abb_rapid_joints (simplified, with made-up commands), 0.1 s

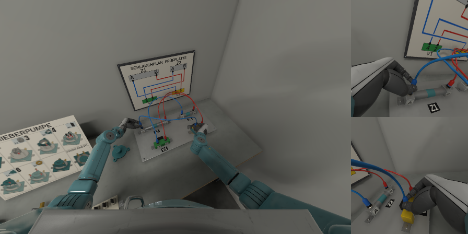R joints 18 7 -40 71 -46 -53 146, 560 -134 79, 73 34 -59, 43 -90 0, 1, tips 15 36 124, 16 58 126, 7 45 62. L joints 13 13 0 74 50 -33 23, 556 231 95, 37 -71 -60, -88 -47 3, 2, tips 15 -35 125, 16 -59 126, 7 -45 62. Torso joints 494. Base. Head 0 49. Camera 100 0 688, 66 0 -75, 0 -100 0
T_ROB_R: MoveAbsJ [18.4,6.9,-39.8,71.5,-45.7,-52.8,146.2], v10, fine, tool0;
T_ROB_R: g_MoveTo 1.0;
T_ROB_R: Set_thumb [14.9,35.7,123.6];
T_ROB_R: Set_index [15.9,58.3,125.7];
T_ROB_R: Set_middle [6.8,45.1,62.1];
T_ROB_L: MoveAbsJ [12.5,12.7,-0.3,74.2,50.2,-32.8,22.8], v10, fine, tool0;
T_ROB_L: g_MoveTo 1.9;
T_ROB_L: Set_thumb [15.2,-35.2,124.8];
T_ROB_L: Set_index [16.3,-58.8,126.3];
T_ROB_L: Set_middle [6.6,-45.3,62.1];
Set_torso [493.6];
Set_base [0.0,0.0,0.0];
Set_head [0.0,48.8];

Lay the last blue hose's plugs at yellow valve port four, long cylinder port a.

T_ROB_R: MoveAbsJ [18.5,6.8,-39.8,71.3,-45.8,-52.8,146.2], v20, fine, tool0;
T_ROB_R: g_MoveTo 0.0;
T_ROB_R: Set_thumb [17.9,53.7,117.6];
T_ROB_R: Set_index [19.2,39.8,118.9];
T_ROB_R: Set_middle [6.8,45.1,62.6];
T_ROB_L: MoveAbsJ [12.8,12.7,-0.7,72.8,51.1,-31.9,21.7], v60, fine, tool0;
T_ROB_L: g_MoveTo 0.0;
T_ROB_L: Set_thumb [17.1,-45.1,121.8];
T_ROB_L: Set_index [17.4,-47.8,122.5];
T_ROB_L: Set_middle [6.6,-45.4,62.1];
Set_head [-0.1,48.7];
